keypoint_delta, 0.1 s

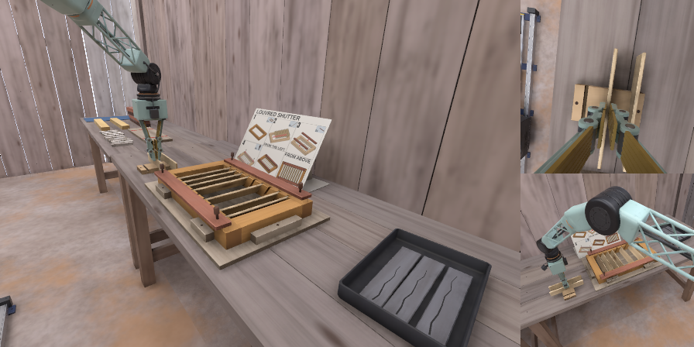R -457 335 1125, 0 100 -1, 79 0 61, 6. Camera 388, 1 34 94, 100 -3 0

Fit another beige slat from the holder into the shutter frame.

R501475500504500503495500496
